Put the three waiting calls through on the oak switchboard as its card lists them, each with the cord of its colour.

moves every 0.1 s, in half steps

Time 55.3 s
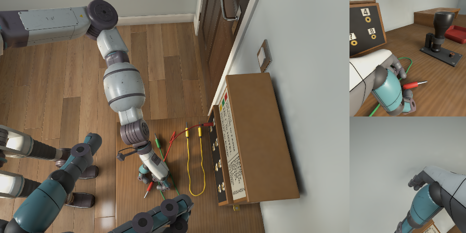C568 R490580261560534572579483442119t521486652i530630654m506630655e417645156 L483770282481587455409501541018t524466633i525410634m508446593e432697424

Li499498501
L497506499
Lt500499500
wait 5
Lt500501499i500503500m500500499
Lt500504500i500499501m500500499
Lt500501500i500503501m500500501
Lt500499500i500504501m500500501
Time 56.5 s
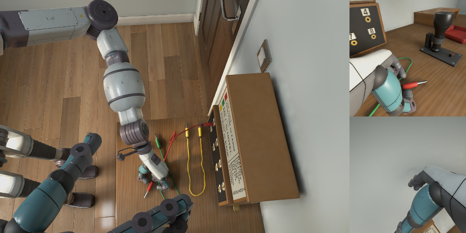C568 R489580261560534572579483442119t521486652i530630654m506630655e417645156 L483770282481588455409501541019t524467633i525410634m508446592e432697424

hold
Lt500498500i500499500
hold
hold
Lt500500499i500505500m500500498
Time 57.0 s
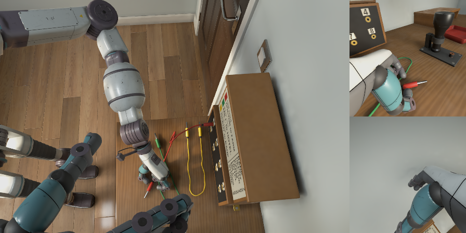C568 R489580261560534572579483442119t521486652i530630654m506630655e417645156 L483770282481588455409501541016t525464633i525409634m508446593e432697424

Lt500494497i501511498m500501496
Lt501489495i502516496
Lt499502501i499496501m500500502
Lt499504503m500499503
Lt500506503i500500503m500499502
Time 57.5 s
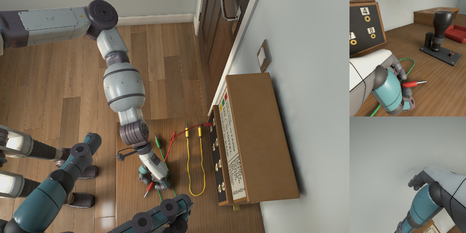C568 R489580261560534572579483442119t521486652i530630654m506630655e417645156 L483770282481587456409500541012t524462633i526414633m508446593e432697423

Lt500505501i499498503m500500501
Lt500500501i500503502
Lt499496501i499498501
Lt500496500
hold
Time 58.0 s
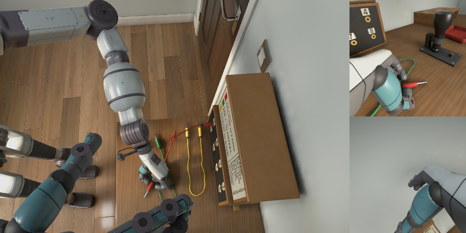C568 R489580261560534572579483442119t521486652i530630654m506630655e417645156 L483770282481587456409501541010t524461633i526416634m508446593e432697423

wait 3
Lt500499500
hold
Lt500502500
Lt501499498i501504499m500500498
Lt500503500i500500501m500499500
Lt500499500i500503501
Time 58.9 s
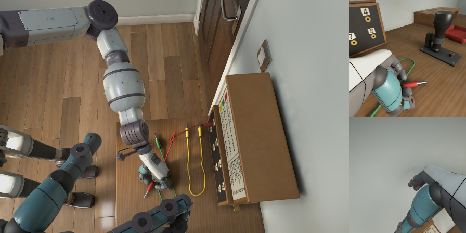C568 R489580261560534572579483442119t521486652i530630654m506630655e417645156 L483770282481588456409501541010t524461632i526417634m508446592e432697423

Li499498501m500500501
hold
hold
Lt500498500
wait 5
Lt500499500
hold
Lt500502501
Lt500498498i500504500m500500498
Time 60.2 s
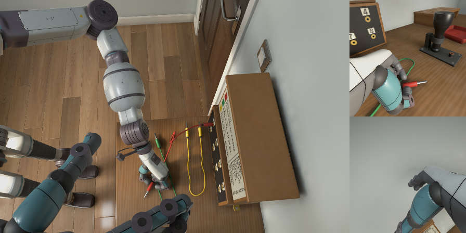C568 R489580261560534572579483442119t521486652i530630654m506630655e417645156 L483770282481587456409501541008t525459633i526416634m508446593e432697423

Lt501492496i502509498m500501496
Lt499500500i500501501m500500501
Lt499501502i499496502m500500502
Lt499502503
hold
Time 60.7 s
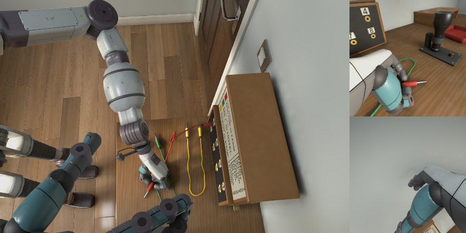C568 R489580261560534572579483442119t521486652i530630654m506630655e417645156 L483770282481587456409500541004t524457633i526419633m509446593e432697423

Lt500497500
Lt500496500
hold
hold
Lt500498500
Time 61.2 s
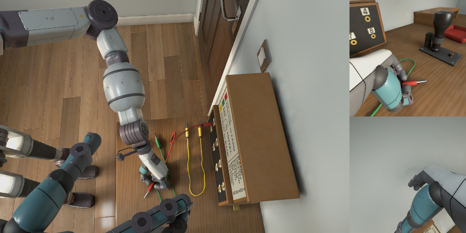C568 R489580261560534572579483442119t521486652i530630654m506630655e417645156 L483770282481587456409500541000t524453634i526419633m509446593e432697424

Lt500498500
Lt500498500
Lt500498500
Lt500497500
hold
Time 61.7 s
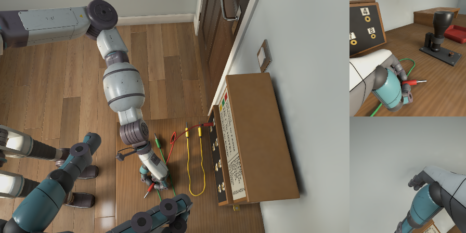C568 R489580261560534572579483442119t521486652i530630654m506630655e417645156 L483770282481587456409500541000t524450634i526418633m509446593e432697424

Lt500497500
Lt501499498i500501501m500500499
Lt501493495i501507499m500500496
L502502499t502488492i502512496
L500498500t502488493i502512496m500500496
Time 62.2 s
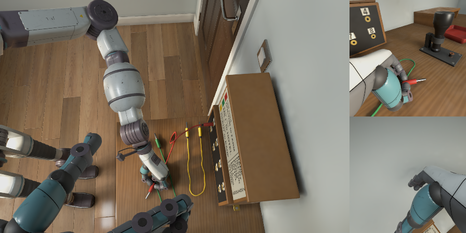C568 R490580261560534572579483442119t521486652i530630654m506630655e417645156 L483770282481588456409500541000t525448632i526420634m509446589e432697423

L498494501m500500496
L498488501m500500496
L500482500t501492495i501508497m500500496
L500482500t500495498i500504499m500500496
L500490500m500500496
